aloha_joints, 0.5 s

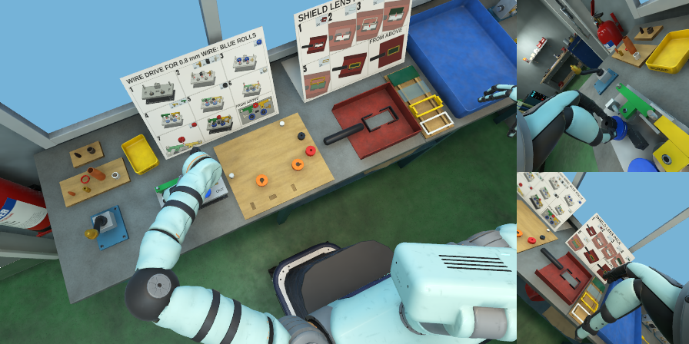R joints -15 97 76 118 147 -124 77, 321 -393 347, 0 0 -100, 100 0 0, 81, tips 13 -10 103, 18 89 104, 3 89 105. L joints 115 69 -116 99 120 -110 173, 512 362 106, 0 -1 -100, -1 -100 1, 9, tips 13 -25 105, 13 -58 105, 5 -36 61. Torso joints 231. Base. Camera 243 240 966, 28 -13 -95, -42 -91 0
[2.008, 1.210, -2.030, 1.734, 2.102, -1.919, 3.018, 0.11, 0.013, -0.025, 0.105, 0.013, -0.058, 0.105, 0.005, -0.036, 0.061, -0.269, 1.694, 1.321, 2.058, 2.567, -2.170, 1.340, 1.00, 0.013, -0.010, 0.103, 0.018, 0.089, 0.104, 0.003, 0.089, 0.105, 0.231, 0.000, 0.000, 0.000]

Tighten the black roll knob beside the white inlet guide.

[1.871, 1.453, -1.845, 1.982, 1.612, -1.610, 2.365, 0.00, 0.014, -0.041, 0.099, 0.015, -0.041, 0.100, 0.006, -0.036, 0.056, -0.269, 1.694, 1.319, 2.058, 2.566, -2.169, 1.339, 1.00, 0.013, -0.010, 0.103, 0.018, 0.089, 0.104, 0.003, 0.089, 0.105, 0.231, 0.000, 0.000, 0.000]
